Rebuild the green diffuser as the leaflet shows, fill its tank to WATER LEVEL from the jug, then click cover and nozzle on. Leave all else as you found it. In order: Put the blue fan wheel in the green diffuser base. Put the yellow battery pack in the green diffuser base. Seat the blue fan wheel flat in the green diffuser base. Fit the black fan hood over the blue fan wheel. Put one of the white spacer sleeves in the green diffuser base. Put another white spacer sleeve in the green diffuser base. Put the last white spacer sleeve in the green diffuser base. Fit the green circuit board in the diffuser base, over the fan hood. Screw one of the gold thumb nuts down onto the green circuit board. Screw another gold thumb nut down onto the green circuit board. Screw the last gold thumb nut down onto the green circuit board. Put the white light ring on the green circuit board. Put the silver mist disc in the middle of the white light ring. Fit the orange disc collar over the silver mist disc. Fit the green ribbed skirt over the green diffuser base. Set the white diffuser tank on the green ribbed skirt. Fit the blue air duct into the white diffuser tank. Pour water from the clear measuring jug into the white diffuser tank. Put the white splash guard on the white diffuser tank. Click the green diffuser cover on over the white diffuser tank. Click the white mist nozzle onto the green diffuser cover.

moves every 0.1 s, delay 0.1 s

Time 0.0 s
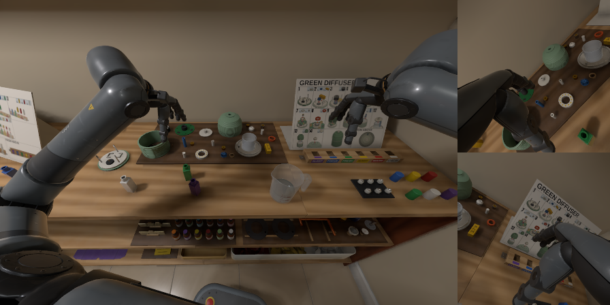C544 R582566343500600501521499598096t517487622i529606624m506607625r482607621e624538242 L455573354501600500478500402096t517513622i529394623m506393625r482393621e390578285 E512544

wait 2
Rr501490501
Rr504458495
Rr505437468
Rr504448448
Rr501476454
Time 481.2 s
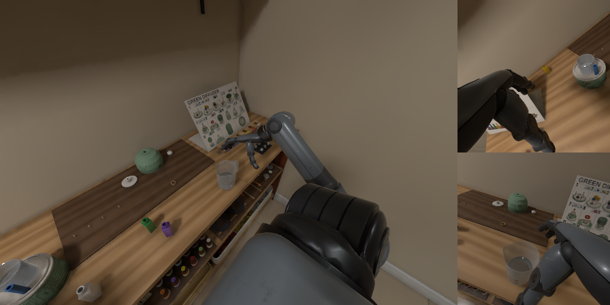C542 R508611362471591469426500568096t517468611i531625611m506625613r480623610e581605292 L358579210500600500575500434096t517513622i529394623m506393625r482393621e417591141 E451542

R475502498t500512507i499489509m500489508r501491507
R476508498500499500500t500504502i500496503m500496503
R482516499t500503501i499495503m500497502
R489523499501499500500t500499500
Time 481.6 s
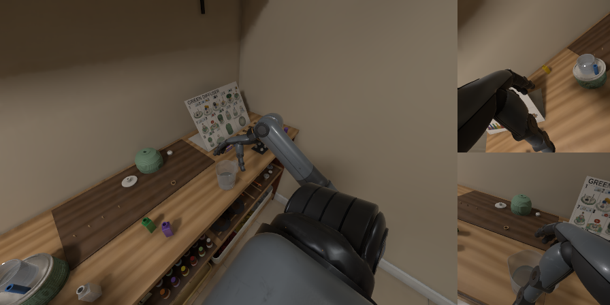C542 R498615362472591468425500566096t517477617i530615618m506616620r481614617e579607295 L358579210500600500575500434096t517513622i529394623m506393625r482393621e417591141 E451542

R496527499i500495503m500497502
R500527500t500502501i500499501m500499501
R500525500t500502501m500500499
R500518500t500498499m500501500
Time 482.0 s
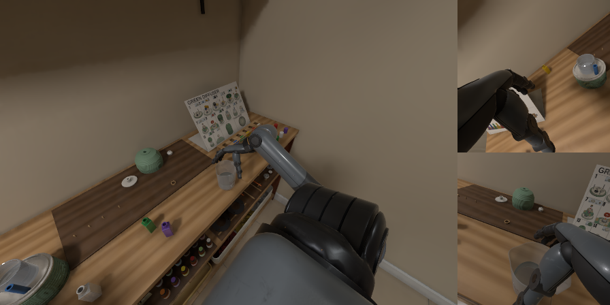C542 R497625362472591468425500566096t517478618i530612620m506614621r481614617e578608292 L358579210500600500575500434096t517513622i529394623m506393625r482393621e417591141 E451542

Rt500501500
hold
Rt500502500
R500500500t500499499i500499500m500499500
Rt500501500i500500499 E508500
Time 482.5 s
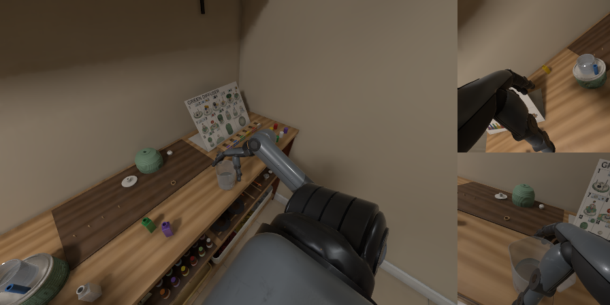C542 R497628362472591469425500566096t517479618i530613620m506615621r481614617e578609290 L358579210500600500575500434096t517513622i529394623m506393625r482393621e417591141 E451542

E530500
Ri500501500 E563501
E595502
E619503
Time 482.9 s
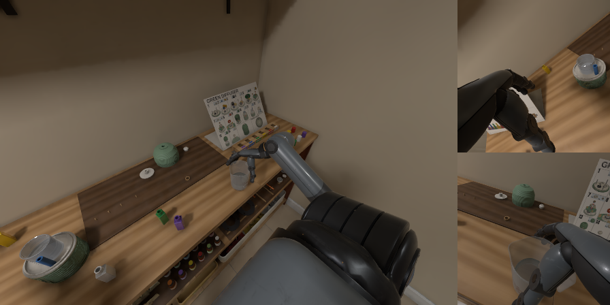C542 R527628359466591476441500581096t517480618i530613619m506614621r481614617e590609271 L358579242500600500559500419096t517513622i529394623m506393625r482393621e400591162 E464542

E628504
E622503
E602503
E569502
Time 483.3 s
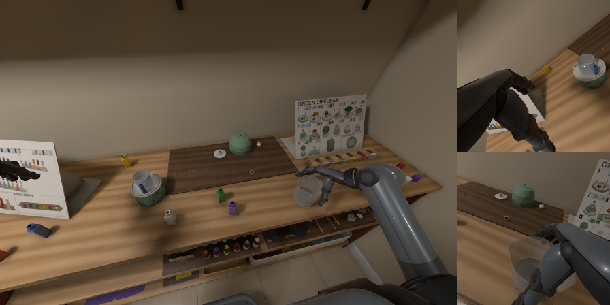C543 R584628331459591494485500599096t517480618i530613620m506614621r481614617e600609225 L380578305500600500515500401096t517513622i529394623m506393625r482393621e381591215 E491543

hold
hold
hold
hold
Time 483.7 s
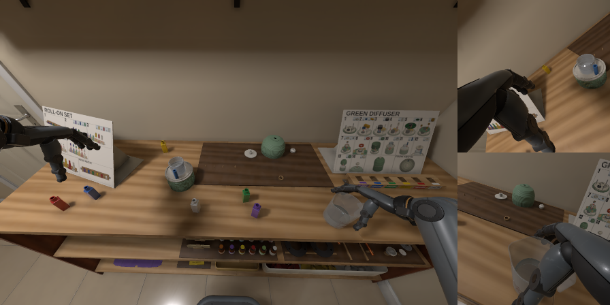C543 R601628315458591501503500600096t517480618i530613620m506614621r481614617e598609207 L396578325500600500497500400096t517513622i529394623m506393625r482393621e381591236 E502543

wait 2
Ri500498501r500499500
Rt500504503i499494504m500495503r501495503
hold
Rt500505503i499494503m500495503r500496503
Rt500507503i500499500m500494501r501495502
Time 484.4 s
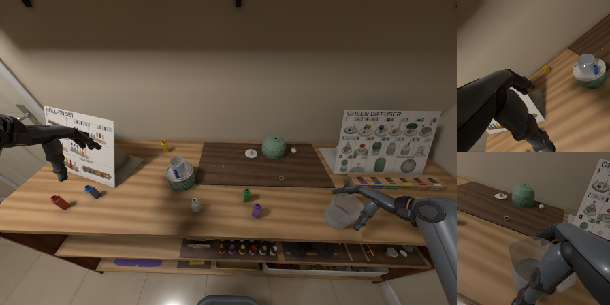C543 R601627315458591502503500600096t517484621i529609622m506609624r482609620e598609207 L396578326500600500497500400096t517513622i529394623m506393625r482393621e381591237 E502543

Rt500507503m500494501r501494501
Rt500502501r501494500
Rm500494500r500495500
Rr500495500
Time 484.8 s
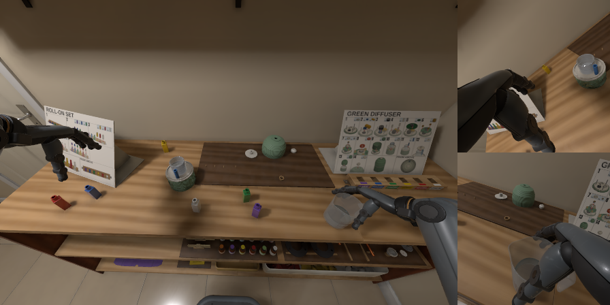C543 R601627315458591501503500600096t517487622i529609622m506603625r482603621e598609207 L396578326500600500497500400096t517513622i529394623m506393625r482393621e381591237 E502543

Ri500501500m500495500r500495500
Rt500508503i500498501m500499501r500499500
Rt500523505i499490503m500495501
Rt500537504i499482504m500491500r500502500
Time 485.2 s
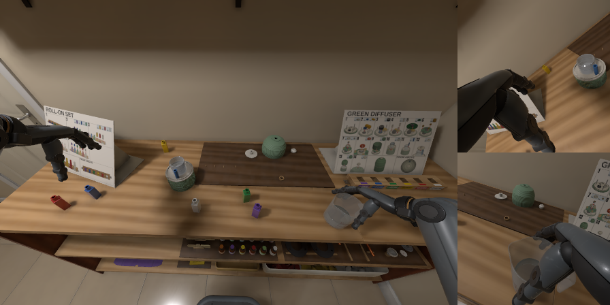C543 R601627315458591501503500600096t517488622i529609622m506601625r483599621e598609207 L396578326500600500497500400096t517513622i529394623m506393625r482393621e381591237 E502543

Rt500539504i499480504m500487500
Ri499480504m500485500
Rt501529501i499480504m500483500
Ri499481504
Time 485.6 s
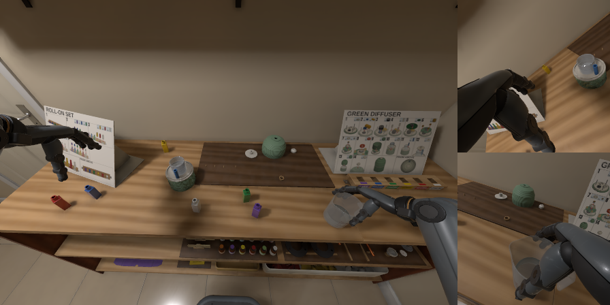C543 R601627315458591501503500600090t516498625i529606622m506602625r483600621e598608207 L396578326500600500497500400096t517513622i529394623m506393625r482393621e381591237 E502543

Ri499481504
hold
R500499500
R500494500
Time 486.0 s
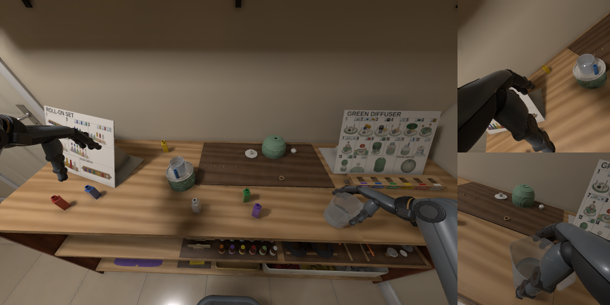C543 R601627315458591502503500600088t516499625i529605622m506601625r483600621e598609207 L396578326500600500497500400096t517513622i529394623m506393625r482393621e381591237 E502543

R500487500
R498477502
R494470505500498500500
R487466511500496500500
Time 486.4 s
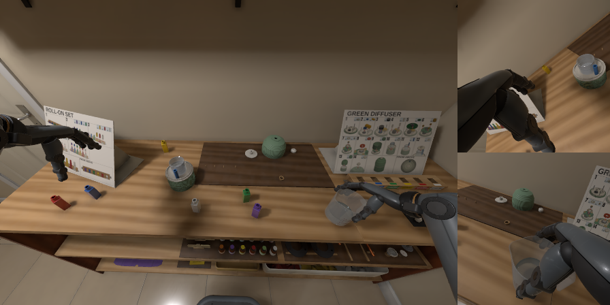C543 R600619316458591501502500600087t516500625i529605622m506601625r483600621e601607209 L396578326500600500497500400096t517513622i529394623m506393625r482393621e380591237 E502543

R479467518500494500500t503526502i499481504
R471474525500493500500
R466481529500493500500
R463487530500492500500e507498538
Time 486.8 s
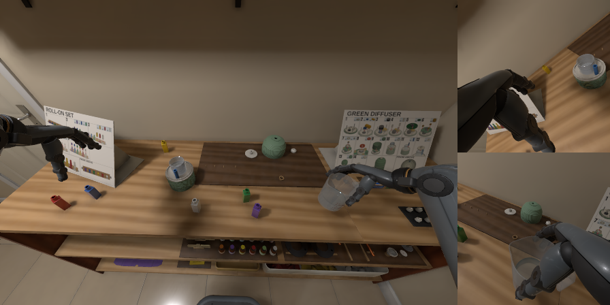C543 R588607326458591496492500600089t517498624i529605622m506601625r483600621e608604223 L396578326500600500497500400096t517513622i529394623m506393625r482393621e380591237 E502543

R462492529500492500500
R462496529501493501500
R461498529501493501500
R460499528501493500500
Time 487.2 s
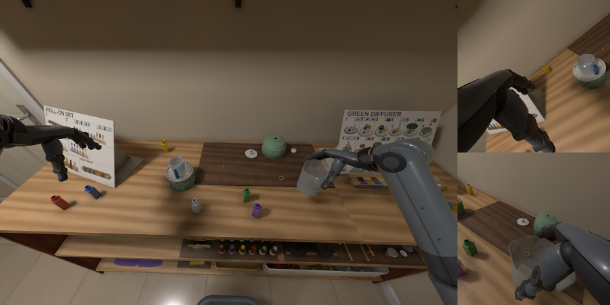C543 R573606337459591492481501598089t517498624i529605622m506601625r483600621e609604235 L396578326500600500497500400096t517513622i529394623m506393625r482393621e381591236 E502543

R459499527501494500500
R459499526501494500500
R458499525501493500500
R458499524501493501500
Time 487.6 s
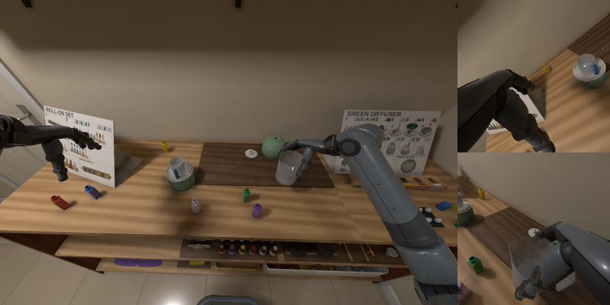C543 R555606349460591487471501596089t517498624i529605622m506601625r483600621e606602252 L396578326500600500497500400096t517513622i529394623m506393625r482393621e381591236 E502543

R456499523501493501500
R456499522501494500500
R456499521501494500500
R455499520501493501500
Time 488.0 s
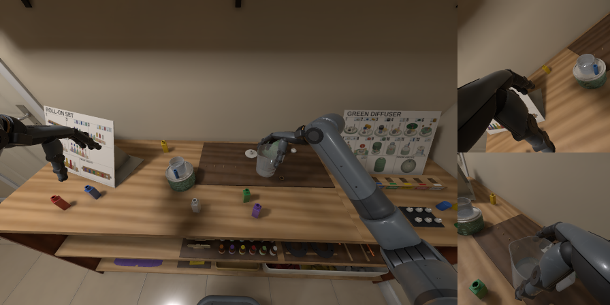C543 R534606360462591482460501592089t517497624i529605622m506601625r483600621e596600271 L396578326500600500497500400096t517513622i529394623m506393625r482393621e381591236 E502543

R455499519501493501500
R454499518501493500500
R454499518501493500500
R453499517501493501500
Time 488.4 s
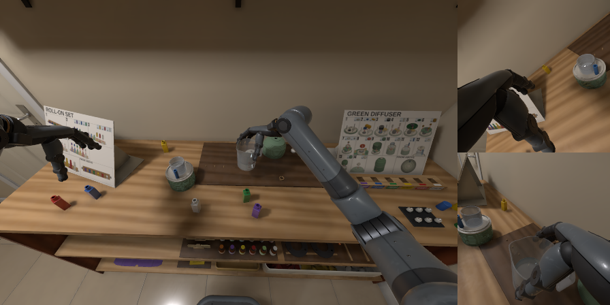C543 R514606368464591478450501586089t517497624i529605622m506601625r483600621e585596285 L396578326500600500497500400096t517513622i529394623m506393625r482393621e381591236 E502543

R453499515500492501500
R453499514501492501500
R452499514501492501500
R452499514501492500500
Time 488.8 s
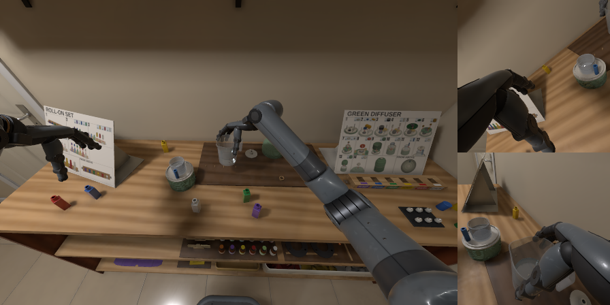C543 R496606374466591474440501580089t517497624i529605622m506601625r483600621e574592293 L396578326500600500497500400096t517513622i529394623m506393625r482393621e381591236 E502543

R452498514501492500500t503527502i499482504m499484500
R452499513501492501500
R453499512502492500500
R460498507504494497500
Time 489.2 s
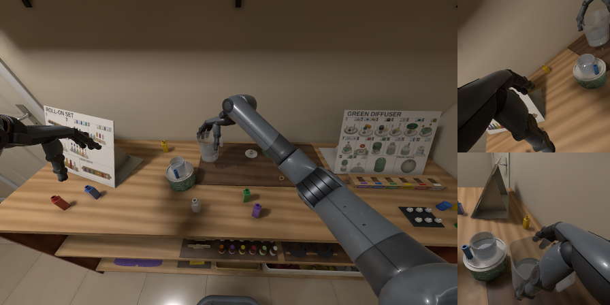C543 R473606381471591470429501571089t518497625i529605623m506601625r483600621e550578303 L396578326500600500497500400096t517513622i529394623m506393625r482393621e381591236 E502543

R468497501507495494500
R478497494512497490500
R485497489516499487500t501527502i499481504m499484501
R489498487516500486500
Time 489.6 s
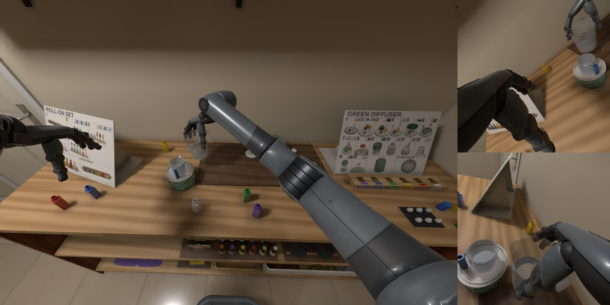C543 R463605380484597481426501567089t518497625i529605623m506601625r483600621e543574304 L396578326500600500497500400096t517513622i529394623m506393625r482393621e381591236 E502543

R490498487516500486500
R490499488516500486500
R490499489515500486500
R492499491514500488500t501526502i499481504m499484500
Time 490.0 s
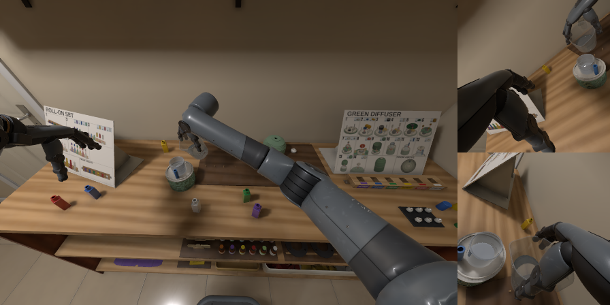C543 R459605375508599508427500568089t518497624i529605623m506600626r483600621e544577303 L396578326500600500497500400096t517513622i529394623m506393625r482393621e381591236 E502543

R493499492512499489500i499481504m499484500
R495499494509499491500i499481504m499484500
R496498495507500493500i500481504m499484500
R498499497504500496500i500481504m499484500
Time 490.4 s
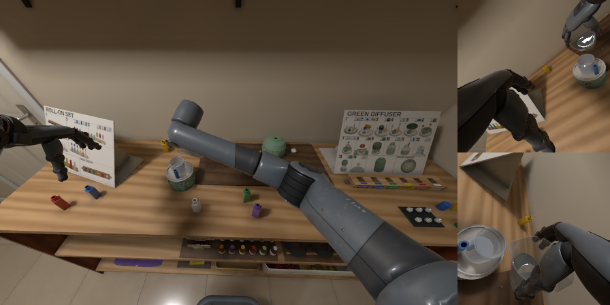C543 R457605373521595523426500568089t518497624i529605623m506600626r483600621e542577302 L396578326500600500497500400096t517513622i529394623m506393625r482393621e381591236 E502543

Ri500481504m499484500
Ri500481504m499484500
Rt500526502i500481504m499484500
Ri500481504m499484500
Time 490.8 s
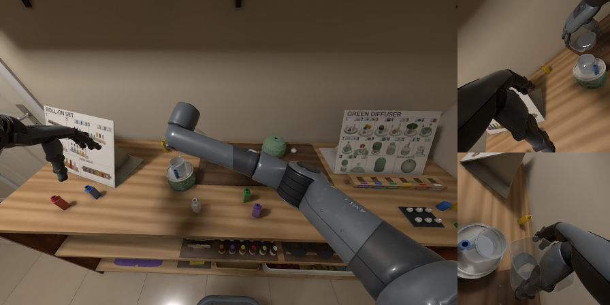C543 R457605373522595524426500568089t518497624i529605623m506600626r483600621e542577302 L396578326500600500497500400096t517513622i529394623m506393625r482393621e381591236 E502543

Ri500481504m499484500
Ri500481504m499484500
R501499499i500481504m499484500
R501499499501500500500i500481504m499484500
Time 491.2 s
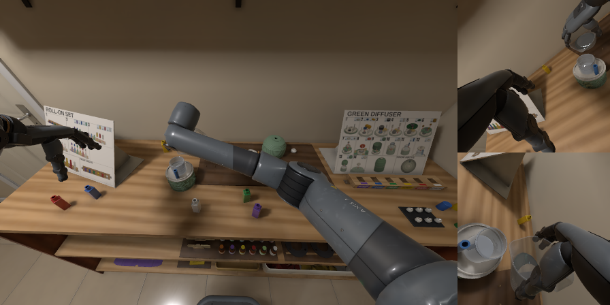C543 R457605373522595523426500568089t517497624i529605623m506600626r483600621e542577302 L396578326500600500497500400096t517513622i529394623m506393625r482393621e381591236 E502543

Ri500481504m499484500
R500498499i500480504m499484500
Ri500480504m499484500
R499498498502500498500i500480504m499484500
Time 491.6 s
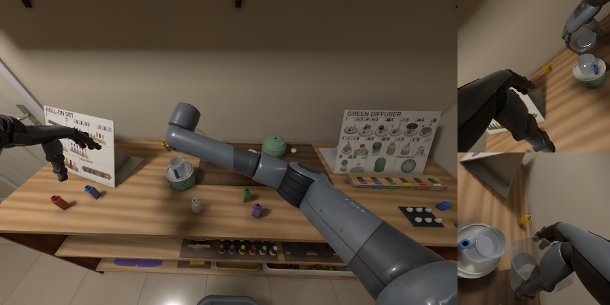C543 R457605373522595524426500568089t517497624i529605623m506600626r483600621e542577302 L396578326500600500497500400096t517513622i529394623m506393625r482393621e381591236 E502543

R498499496505500496500i500480504m499484500
R497499495506500494500i500480504m499484500
R497499495506500494500i500480504m499484500
R497499496507500494500t500525502i500480504m499484500
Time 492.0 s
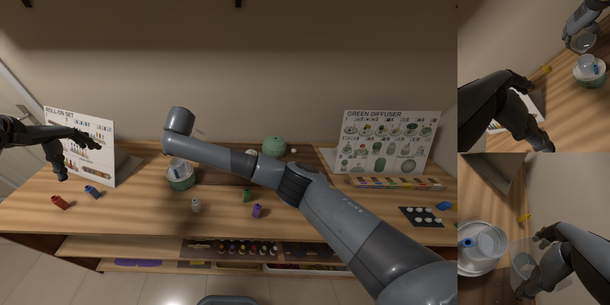C543 R456605372529591531426500568089t517497624i529605623m506600626r483600621e541576302 L396578326500600500497500400096t517513622i529394623m506393625r482393621e381591236 E502543

R498499496507500494500i500480504m499484500
R498498496507500494500i500480504m499484500
R497498496507500494500i500481504m499485500
R497498497506500494500i500481504m499485500
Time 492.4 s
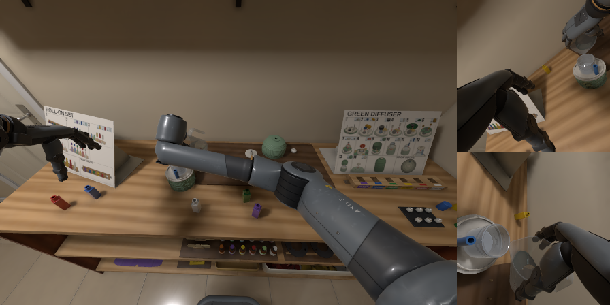C543 R455605370537584540427500568089t517497624i529604623m506600626r483600621e539576302 L396578326500600500497500400096t517513622i529394623m506393625r482393621e381591236 E502543

R498498497506500494500i500481504m499485500
R499498497505500495500i500481504m499485500
Ri500480504m499485500
Ri500480504m499485500
